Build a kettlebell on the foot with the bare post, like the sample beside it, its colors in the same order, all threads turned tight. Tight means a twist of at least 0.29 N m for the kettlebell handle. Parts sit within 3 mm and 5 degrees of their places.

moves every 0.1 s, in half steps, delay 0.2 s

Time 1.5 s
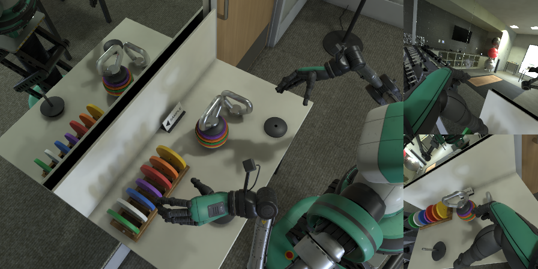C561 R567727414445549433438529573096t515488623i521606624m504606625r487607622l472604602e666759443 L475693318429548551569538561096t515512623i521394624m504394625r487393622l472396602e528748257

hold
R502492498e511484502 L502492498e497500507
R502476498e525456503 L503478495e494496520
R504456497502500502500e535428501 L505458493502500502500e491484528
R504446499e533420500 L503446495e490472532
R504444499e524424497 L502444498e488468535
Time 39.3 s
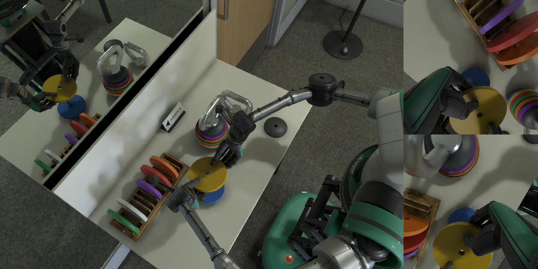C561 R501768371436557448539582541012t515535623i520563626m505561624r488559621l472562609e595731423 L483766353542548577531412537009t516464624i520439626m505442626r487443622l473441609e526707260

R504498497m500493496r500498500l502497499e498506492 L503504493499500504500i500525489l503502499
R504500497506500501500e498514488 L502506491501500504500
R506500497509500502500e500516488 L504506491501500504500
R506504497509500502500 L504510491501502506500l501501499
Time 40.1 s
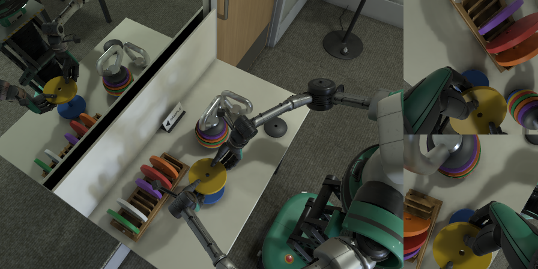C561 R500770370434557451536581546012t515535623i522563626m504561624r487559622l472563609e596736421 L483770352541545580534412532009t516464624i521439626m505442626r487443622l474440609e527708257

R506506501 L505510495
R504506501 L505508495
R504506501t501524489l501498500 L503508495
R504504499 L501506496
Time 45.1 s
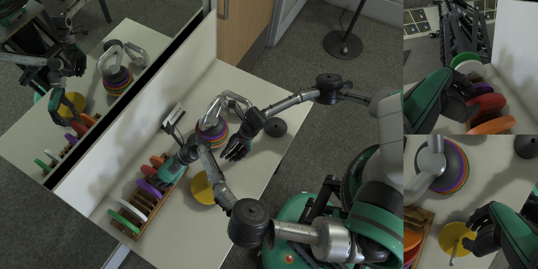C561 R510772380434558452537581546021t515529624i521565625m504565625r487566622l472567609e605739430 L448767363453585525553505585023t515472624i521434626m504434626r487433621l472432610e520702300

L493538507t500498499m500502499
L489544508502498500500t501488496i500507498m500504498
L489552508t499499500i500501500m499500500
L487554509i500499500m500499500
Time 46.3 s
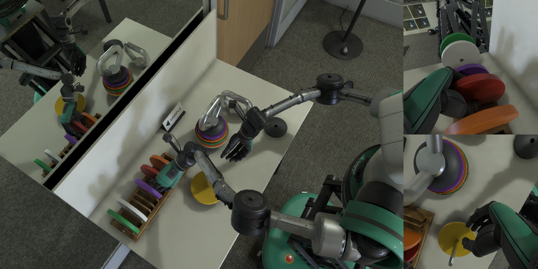C561 R510772380434558452537581546021t515529624i521565625m504565625r487566622l472567609e605739430 L443787367453585525552504586013t515467624i521438625m504440625r488437622l472436610e522715311

Rt500496500i500503500m500503500r500503500l500503500 Lt500498500i500503500m500499500r500503500l501504500
Rt500491500i500509500m500509500r500509500l500509500 Lt500494500i500505500r500505500l501506500
Rt500486500i500513500m500514500r501511500l500514500 Lt500494500i500505500r500505500l500506500
Rr500510500 Lt500498500i500501500r500501500l500501499
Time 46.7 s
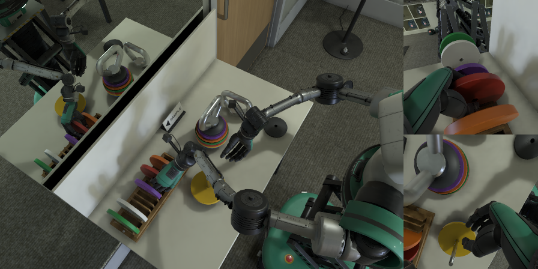C561 R510771380434558452537581546025t515527624i521567625m504567625r487568622l472569609e605739430 L444787367453585525552504585012t515466625i521439625m504440625r487439622l472438610e522716311

Lt501486495i499507498m500503499r500503499l500503499
Ri500502500 Lt503473488i499513495m500507497r501505498l501503499
Lt504464481i499518491m500510495r501507497
Lt503466482i499517492
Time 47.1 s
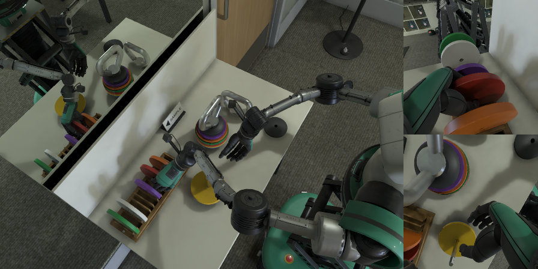C561 R510771380434558452537581546049t515515624i521579625m504579625r487579622l472582609e605739430 L443787367453585525552504585008t515464625i521442626m504440625r487440622l472440609e522716311

R500498500500498500500 Lt501469484m500512495l501503499
R498486500493492503500 Li500513495
R498474500485482507500 L500502498
R498470498478474514500 L500486498
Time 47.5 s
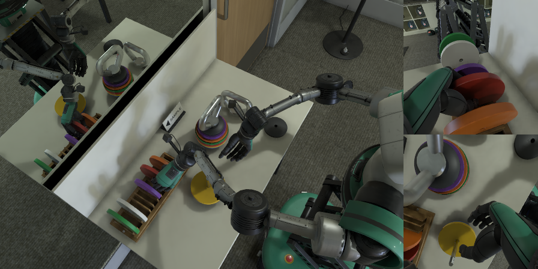C561 R510771380435557451536581546050t515514624i521579625m504580625r487579622l472582609e605739430 L443787367453584525552504585002t517460623i519445623m503441625r488441622l472440609e522716311

R498474498472468522500 L500464498
R501480494466468527500e542526518 L498438498t500469484
R505480493463472531500e545532514 L500408498t503468483i500515494m501510495r500505498l500502500
R508482490462478536500 L502384498
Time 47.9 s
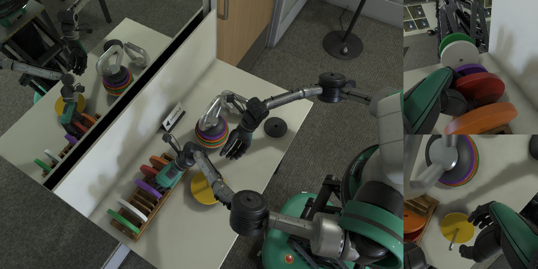C561 R509765379440540430518591537050t515514624i521579625m504580625r487579622l472582609e612743434 L443785366454585525553504585003t517461624i519445624m503441626r488441622l473441609e522713309

R506486489460482538500 L508366498
R504488487459490539500 L511360494502504502500i502517492l501502500e498426460
R500490488458496537500 L520364488502510500500e500424447
R499490486456502537500 L539372478500518498500e503430428
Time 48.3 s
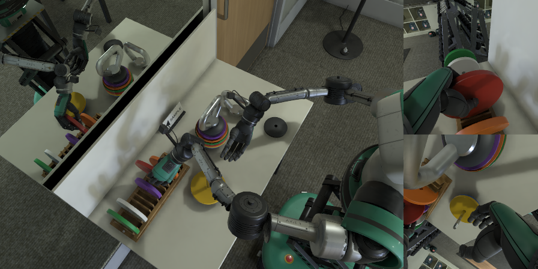C561 R510761376447505415491599511050t515514624i521579625m504580625r487579622l472582609e621752433 L443764366454585525552503585002t518459623i518443625m503441625r487442621l472442609e521702303

R497488482456506537500 L559378470498524498500t498469483i497517492l500503499e507438411
R494484479456510535500 L578390461494524501500e513446408
R489482476455514531500 L593402456491520504500e518454415
R481480473455518529500 L605418462489516506500t497470483i498519491r501503499l501502500e521462429
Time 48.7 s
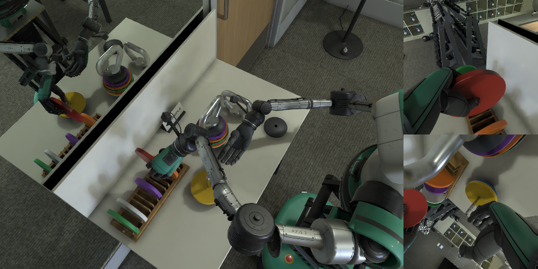C561 R508757374449465421466592481050t515514624i521579625m504580625r487579622l472582609e627764424 L451742362458586530563504578002t521460623i522443625m503442625r487442621l473443609e522689287

R472476469454522527500 L612426470489512506500e522466443
R463472464457524522500 L615440484491508506500e518470468
R458470461463524517500 L614448500493506505500e513474493
R463468466474520511500e474508430 L601462517494504503500e507474517
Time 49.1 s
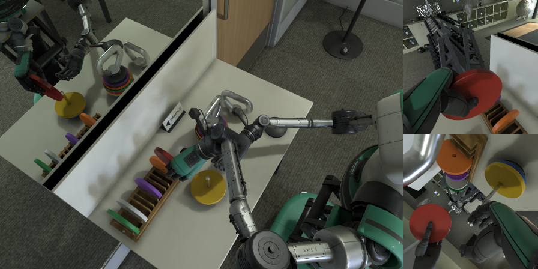C561 R503752369450433445445574460050t515514624i521579625m504580625r487579622l472582609e626774405 L472728354458587527570511570002t517459623i516443624m503442625r488443621l473444609e526683275

R475474474483516505500e481498463 L587474528496502503500t500471484e504474532
R487482486e490496488 L565482532e503480536
Re495500497 L548486529498502500500e502484532
R502498498500500500500 L527490515e502492520
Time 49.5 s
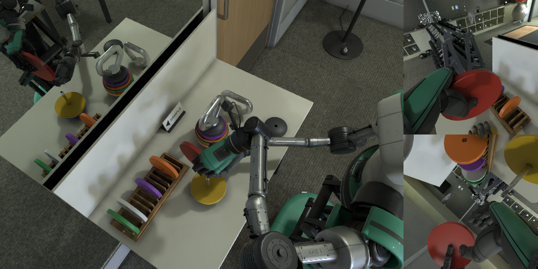C561 R496745364450422464435562456050t515514624i521579625m504580625r487579622l472582609e622775395 L491723357457587525571515568002t517459623i516443624m503442625r488443621l473444609e527678279

L513490504e502496508
Le500500502
R504498497 Lt499471485i504520491r500502500l499501499
hold
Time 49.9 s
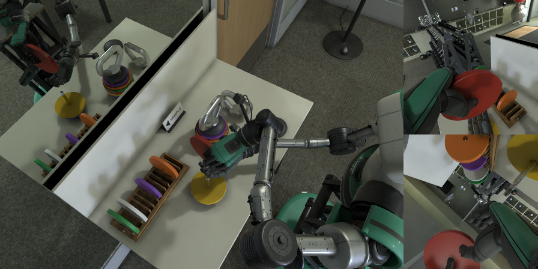C561 R495745364449421464435562456050t515514624i521579625m504580625r487579622l472582609e622775394 L495722361457587525572516568002t517459623i516443624m503442625r488443621l473444609e527678282

hold
hold
R506496499 L506488499
L508488498
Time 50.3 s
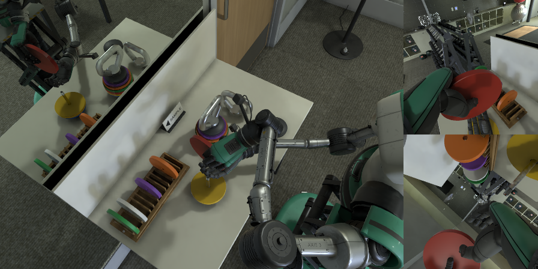C561 R495745364449422464435562456050t515514624i521579625m504580625r487579622l472582609e622775395 L495722361458587525572516568002t517459623i516443624m503442625r488443621l472445609e527678282

hold
R504498501
hold
hold
